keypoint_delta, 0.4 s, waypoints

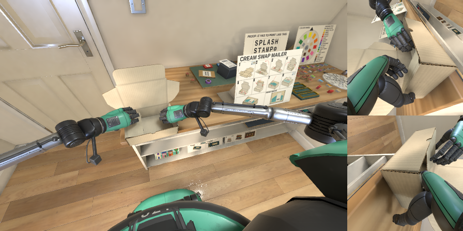R 5 484 381, -14 77 63, -95 8 -31, 76, tips 15 1 124, 21 93 125, 4 92 125, -12 93 122, -27 93 108. L -197 438 318, -6 76 65, -93 19 -30, 49, tips 15 -16 124, 21 -81 126, 4 -78 125, -12 -78 121, -28 -81 109. Base. Head -14 45. Camera 1307, 2 78 63, 100 -3 0

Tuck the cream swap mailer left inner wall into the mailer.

R501510498500500498510505499t500500500i508499500m500500499r500500500l500502500 L508526496491479516467493508t500493500i500505500m500507499r500508500l500509500 B500500500 E500500
